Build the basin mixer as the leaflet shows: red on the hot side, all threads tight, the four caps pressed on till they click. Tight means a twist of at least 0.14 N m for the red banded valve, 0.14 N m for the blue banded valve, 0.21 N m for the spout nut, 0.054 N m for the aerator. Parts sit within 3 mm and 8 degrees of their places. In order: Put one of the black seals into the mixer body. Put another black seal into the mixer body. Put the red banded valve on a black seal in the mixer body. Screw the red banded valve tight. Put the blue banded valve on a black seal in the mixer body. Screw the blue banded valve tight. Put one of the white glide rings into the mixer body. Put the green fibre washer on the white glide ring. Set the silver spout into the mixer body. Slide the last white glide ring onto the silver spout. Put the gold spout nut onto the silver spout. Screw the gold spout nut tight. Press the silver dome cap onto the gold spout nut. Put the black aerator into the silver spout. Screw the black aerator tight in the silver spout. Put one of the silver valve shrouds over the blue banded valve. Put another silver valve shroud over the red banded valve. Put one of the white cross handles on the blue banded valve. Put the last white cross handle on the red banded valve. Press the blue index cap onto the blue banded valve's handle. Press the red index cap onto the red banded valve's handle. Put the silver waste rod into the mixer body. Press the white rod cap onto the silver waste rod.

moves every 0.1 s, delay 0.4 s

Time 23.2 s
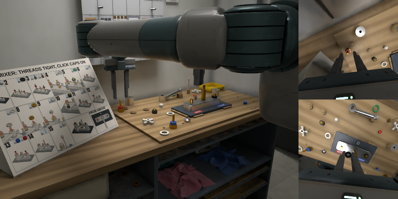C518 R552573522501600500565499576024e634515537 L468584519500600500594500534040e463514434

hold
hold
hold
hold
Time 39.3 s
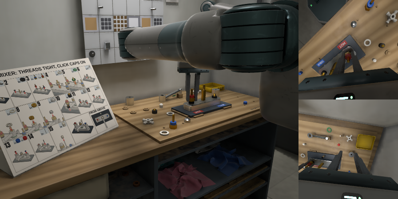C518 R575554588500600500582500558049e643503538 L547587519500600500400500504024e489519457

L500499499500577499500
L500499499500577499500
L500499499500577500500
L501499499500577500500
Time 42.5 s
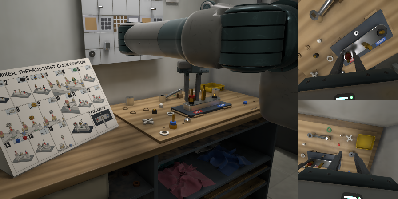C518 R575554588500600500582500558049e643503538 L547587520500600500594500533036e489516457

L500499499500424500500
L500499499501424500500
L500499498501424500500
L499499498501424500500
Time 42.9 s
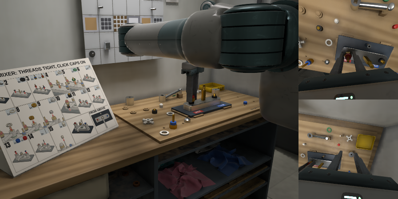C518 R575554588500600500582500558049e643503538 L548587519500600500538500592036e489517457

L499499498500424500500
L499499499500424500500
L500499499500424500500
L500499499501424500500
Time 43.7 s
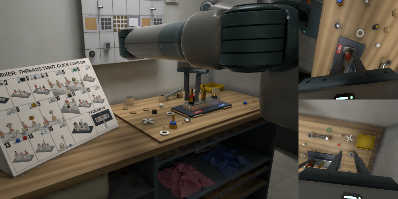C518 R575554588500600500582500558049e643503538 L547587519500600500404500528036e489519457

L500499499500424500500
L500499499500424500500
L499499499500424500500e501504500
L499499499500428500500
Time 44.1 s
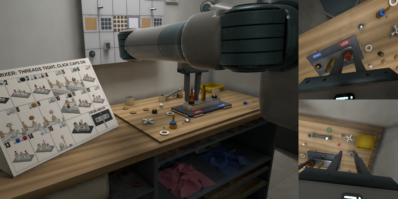C518 R575554588500600500582500558049e643503538 L547587519500600500410500457036e489520457

L499499499500447500500
hold
L500499498
L500499498500496500464
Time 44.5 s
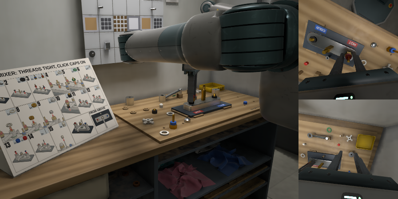C518 R575554588500600500582500558049e643503538 L547587519500600500482500402036e489522457

hold
hold
L500499499
hold
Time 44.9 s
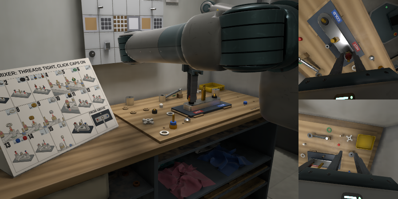C518 R575554588500600500582500558049e643503538 L547587520500600500518500402036e490522457

hold
L500499499500523500500
L500499499500547500500
L500499499500565500500
L500499499500572500500
L500499499500574500500
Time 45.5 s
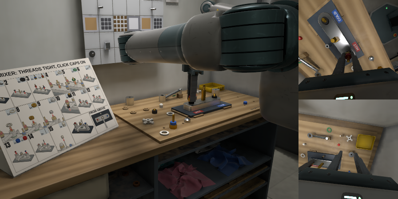C518 R575554588500600500582500558049e643503538 L547587519500600500517500401024e490522457

L500499499500575500500
L500499499500576500500
L500499499500576500500
L500499499500576500500
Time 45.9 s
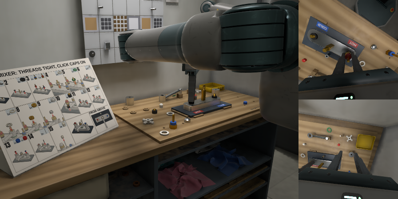C518 R575554588500600500582500558049e643503538 L547587519500600500461500408024e490521457

L500499499500576500500
L500499499500576500500
L500499499500576500500
L500499499500576500500
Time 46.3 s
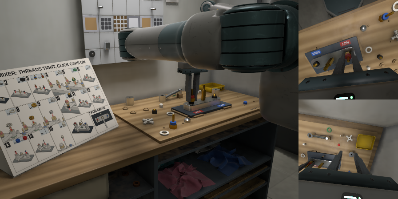C518 R575554588500600500582500558049e643503538 L547587519500600500403500477024e489519457

L500499499500576500500
L500499499500576500500
L500499499500576500500
L500499499500576500500
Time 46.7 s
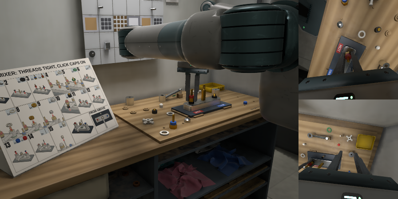C518 R575554588500600500582500558049e643503538 L547587519500600500413500549024e489518457

L500499499500576500500
L500499499500576500500
L500499499500576500500
L500499499500576500500
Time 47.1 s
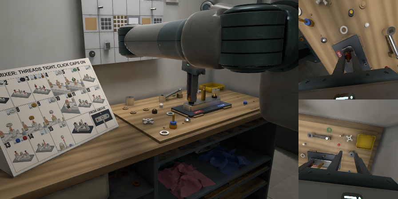C518 R575554588500600500582500558049e643503538 L547587519500600500488500599024e489517457

L500499499500576500500
L500499499500576500500
L500499499500576500500
L500499499500576500500
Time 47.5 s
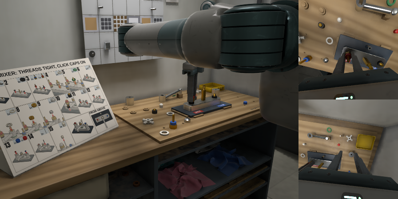C518 R575554588500600500582500558049e643503538 L547588519500600500566500575024e489516457

L500499499500572500500
L500499499500552500500
L500499499500530500500
hold
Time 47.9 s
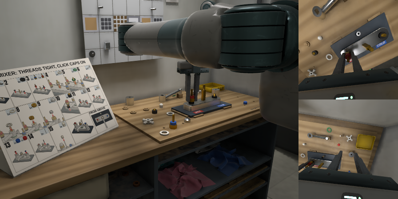C518 R575554588500600500582500558049e643503538 L547588519500600500600500501024e489515457

hold
hold
hold
L500499499500500500514
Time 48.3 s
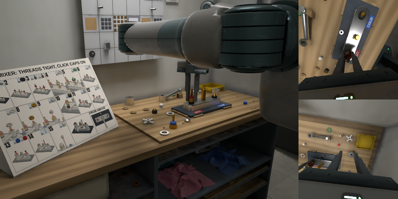C518 R575554588500600500582500558049e643503538 L547588519500600500587500450024e489515457

L500499499500500500512
hold
hold
L499499498501496500500
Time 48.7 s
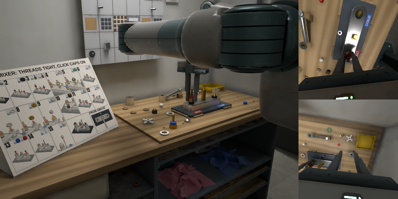C518 R575554588500600500582500558049e643503538 L547588519500600500585500447024e489515457

L499499498501476500500
L500499499500453500500
L500499499500435500500
L500499499500427500500
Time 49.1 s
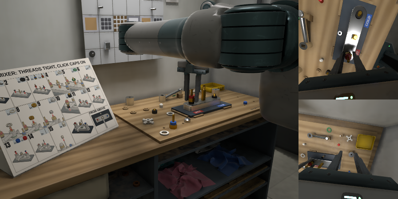C518 R576554588500600500582500558049e643503538 L548588519500600500585500447036e489515457

L500499499500424500500
L500499498500423500500
L500499498500423500500
L500499498500422500500
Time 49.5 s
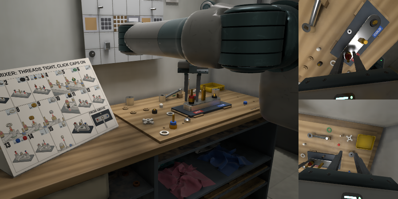C518 R575554588500600500582500558049e643503538 L547588519500600500600500494036e489515457

L500499499500422500500
L499499499500422500500
L499499499500422500500
L500499498501422500500
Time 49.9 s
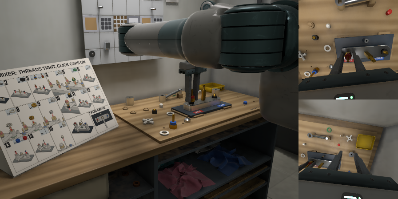C518 R575554588500600500582500558049e643503538 L548588519500600500570500571036e489516457

L500499498501422500500
L500499498501422500500
L500499499500423500500
L500499499500423500500
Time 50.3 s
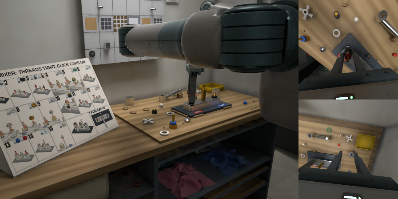C518 R575554588500600500582500558049e643503538 L547588520500600500481500598036e489517457

L500499499500422500500
L499499499501422500500
L499499499501422500500
L499499498500422500500
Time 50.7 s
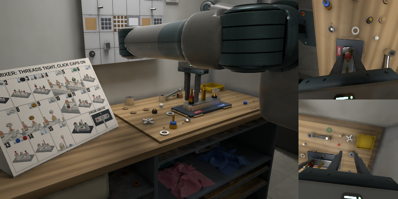C518 R575554588500600500582500558049e643503538 L548588519500600500419500559036e489518457

L500499498500422500500
L500499498500426500500
L500499499500446500500
L500499499
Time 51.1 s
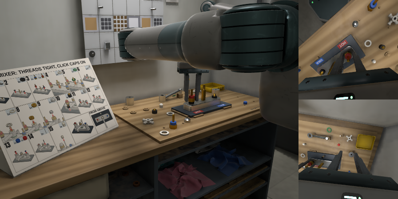C518 R575554588500600500582500558049e643503538 L547588520500600500403500477036e489520457

hold
L500499499500496500464
hold
L500499499
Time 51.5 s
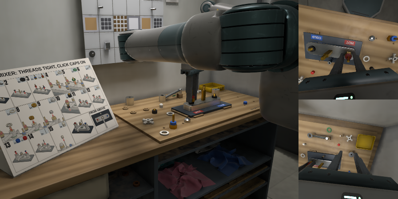C518 R575554588500600500582500558049e643503538 L547588519500600500443500418036e489521457

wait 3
L500499499501522500500
L500499499501544500500
L500499499500561500500
L500499499500568500500
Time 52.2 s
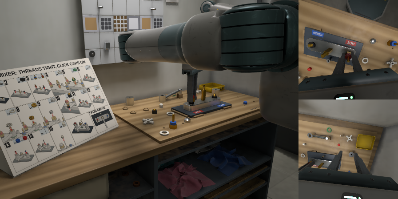C518 R575554588500600500582500558049e643503538 L547588519500600500449500414024e489522457

L500499499500571500500
L500499499500572500500
L500499499500572500500
L500499499500572500500
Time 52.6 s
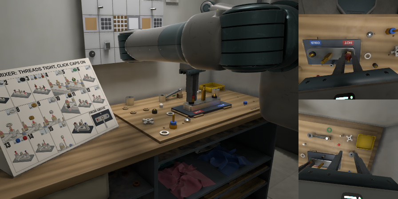C518 R575554588500600500582500558049e643503538 L547588519500600500416500446024e489520457

L500499499500572500500
L500499499500572500500
L500499499500572500500
L500499499500572500500
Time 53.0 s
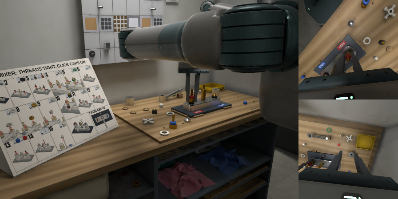C518 R575554588500600500582500558049e643503538 L547588519500600500402500522024e489519457

L500499499500572500500
L500499499500572500500
L500499499500572500500
L500499499500568500500
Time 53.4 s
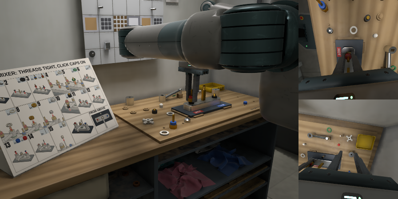C518 R575554588500600500582500558049e643503538 L547588519500600500447500585024e489518457

L500499499500550500500
hold
L500499499500512500500
hold
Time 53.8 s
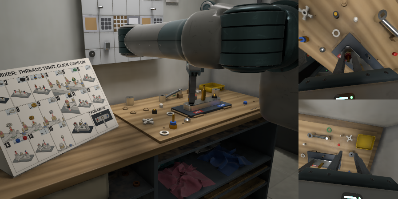C518 R575554588500600500582500558049e643503538 L547588519500600500524500597024e489517457

hold
hold
L500499499500509500500
L500499499500519500500
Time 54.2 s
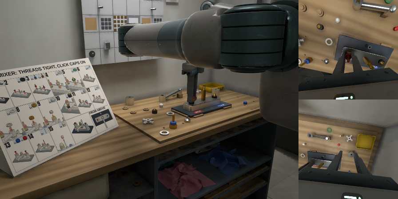C518 R575554588500600500582500558049e643503538 L547588519500600500555500584024e489516457

L500499499500527500500
L500499499500530500500
L500499499500531500500
L500499499500532500500
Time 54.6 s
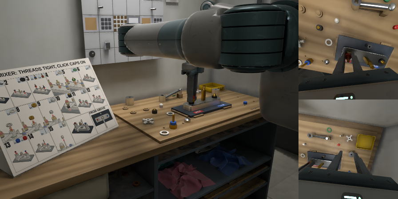C518 R575554588500600500582500558049e643503538 L547588519500600500559500581024e489516457

L500499499500532500500
L500499499500532500500
L500499499500532500500
L500499499500531500500
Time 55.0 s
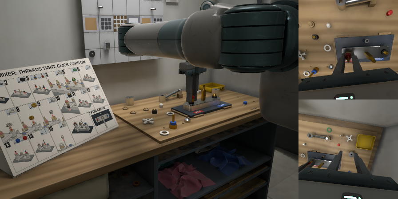C518 R575554588500600500582500558049e643503538 L547588519500600500579500561024e489516457

L500499499500526500500
L500499498500494500500
hold
hold
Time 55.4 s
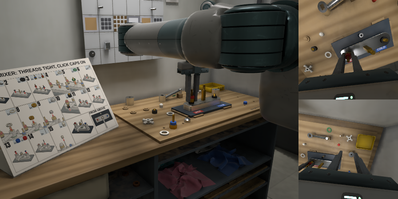C518 R575554588500600500582500558049e643503538 L547588519500600500595500530024e489516457

hold
hold
L500499499500499500517
hold
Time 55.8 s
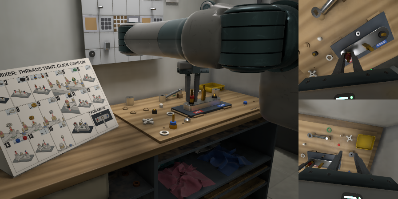C518 R575554588500600500582500558049e643503538 L547588519500600500597500523024e489516457

hold
hold
hold
hold
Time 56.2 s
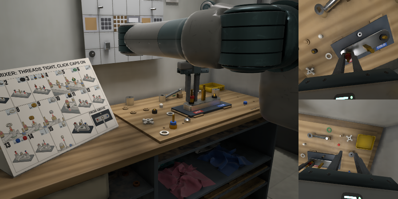C518 R575554588500600500582500558049e643503538 L548588519500600500596500527040e489516457

hold
hold
L499499498
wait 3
L499492498
L499484495501499500500
L498475484501493500500
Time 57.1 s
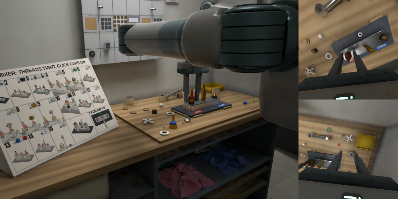C518 R575554588500600500582500558049e643503538 L547588519500600500596500528041e489516457

L497472470500485500500
L495477454500475500500
L493486443500467499500
L489494436500461499500
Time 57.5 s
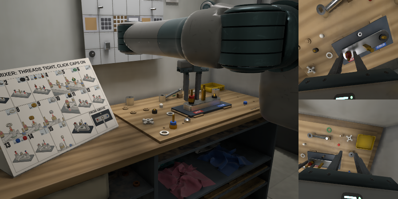C518 R575554588500600499582500558049e643503538 L547584518500600501595500530041e488514456

L484498434499457499500
L477500436499453499500
L471501440498450500500
L464502447498448500500
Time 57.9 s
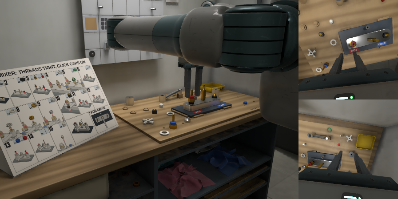C518 R575554588500600499582500558049e643503538 L545579502500600501581499558041e478511449

L459502454499448500500
L459504464499452499500e467502456
L464506473499460499500
L475510483499473500500
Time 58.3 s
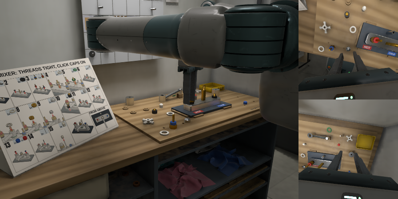C518 R575554588500600499582500558049e643503538 L538579485500600501547499588041e469511440

L485512490
L493509495
hold
hold
